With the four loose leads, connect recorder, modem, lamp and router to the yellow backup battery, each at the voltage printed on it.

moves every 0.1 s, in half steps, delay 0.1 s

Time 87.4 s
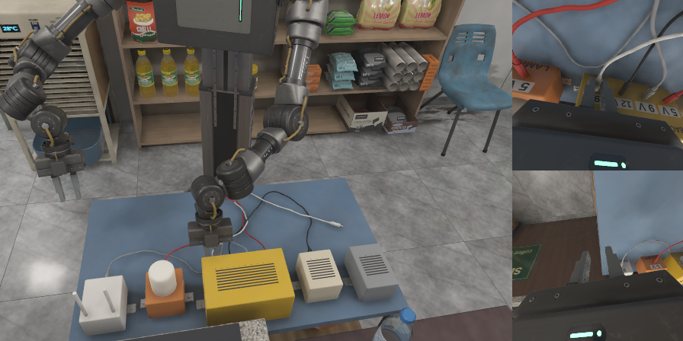C543 R382702425512593464595500531029e345642502 L481724391507593465598499518010e527658465

L501500494
L500500500
L499500503
hold
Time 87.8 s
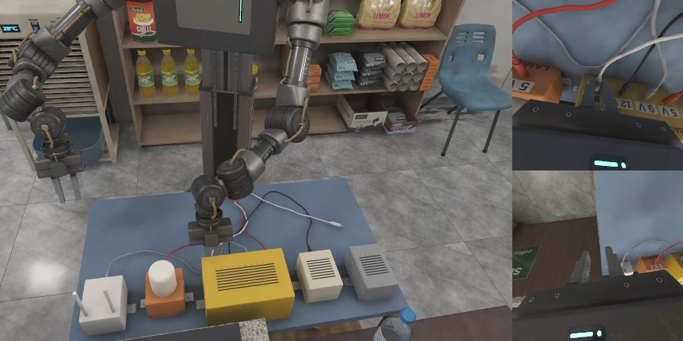C543 R382702424512593464595500531029e345642502 L481724391507593464598500519010e529659465

hold
L499500503500500500516
hold
hold
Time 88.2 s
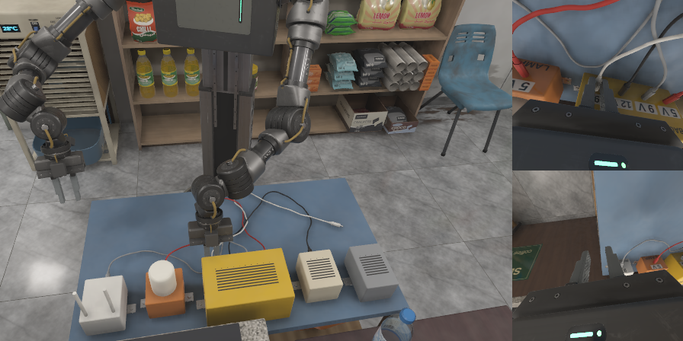C543 R382702424512593464595500531029e345642502 L481724391507593463598500519010e529659465

hold
hold
L501494506
L500488514
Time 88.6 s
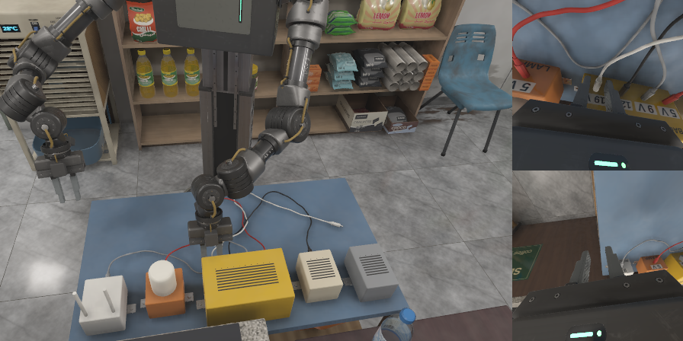C543 R382702424512593464595500531029e345642502 L481724391507593463598500519026e529659466

L500476533
L503466550500498500500
L525458567498490501500
L554462575500480500500
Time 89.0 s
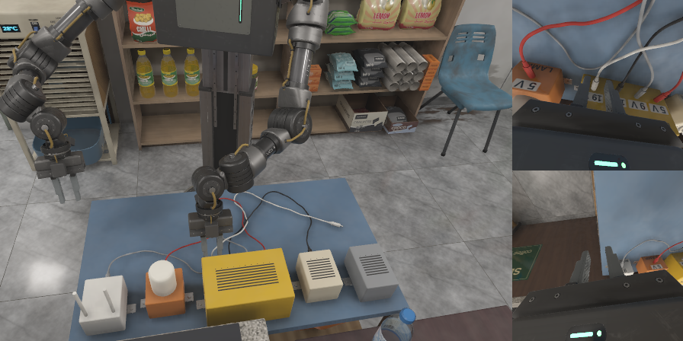C543 R382702424512593464595500531029e345642502 L481720397507593463598500519026e531663470

L591476570500468500500
L615492560500462500500
L633504551500458500500
L637508546502456499500
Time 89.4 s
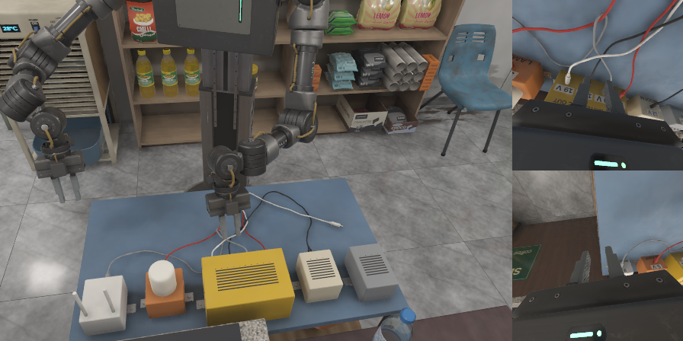C543 R382702424512593464595500531029e345642502 L496715410513593465593501536026e541673485

L639508545501456497500
L637508546501456497500
L635508545500456500500
L635508545500456500500e548508562
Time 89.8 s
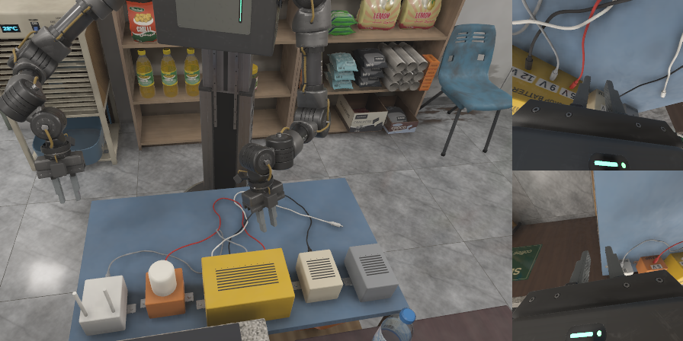C543 R382702424512593464595500531029e345642502 L522716419522593470579501561026e554677497

L635506545501456497500
L635506545501456497500
L635506545502458499500
L629510544500460500500
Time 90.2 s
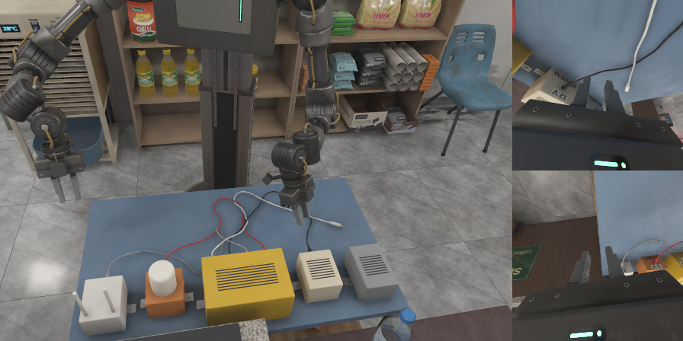C543 R382702424512593464595500531029e345642502 L549718428530593478557501582026e563679510

L611516537500464500500
L586524528499472498500
L550528516501484497500
L521526508
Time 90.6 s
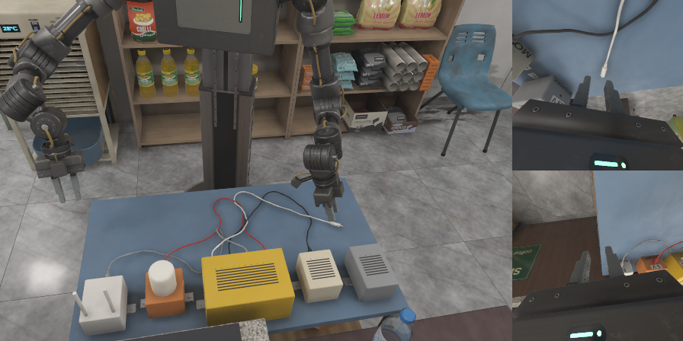C543 R382702424512593464595500531029e345642502 L571721436534593486536501593026e569678518

L504518502500498500500
hold
L498502501500500500500
hold
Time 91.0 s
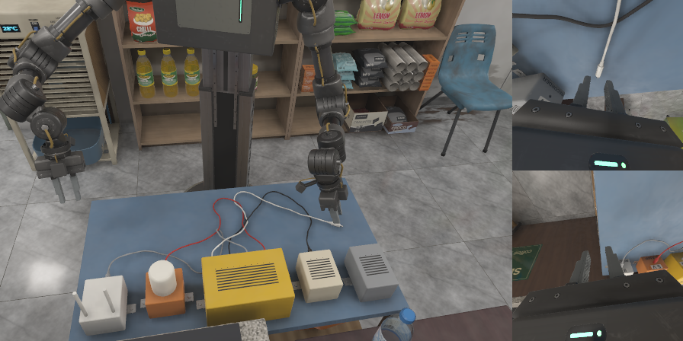C543 R382702424512593464595500531029e345642502 L573724437535593487533501594026e571678519

L500500500
hold
hold
L500508500
L500518500500500500497
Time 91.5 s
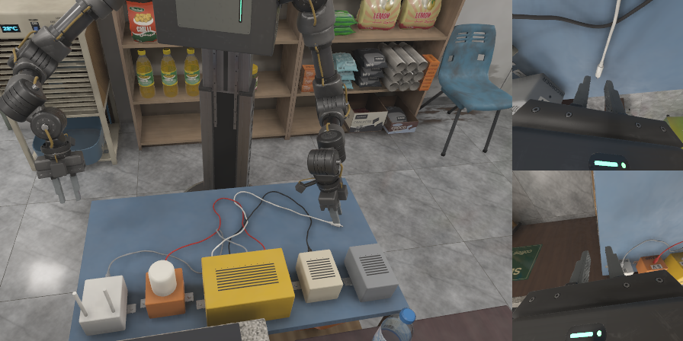C543 R382702424512593464595500531029e345642502 L573724437535593487533500594026e571678519

L500532500
L500538500
L501534502500498500500
L501524502
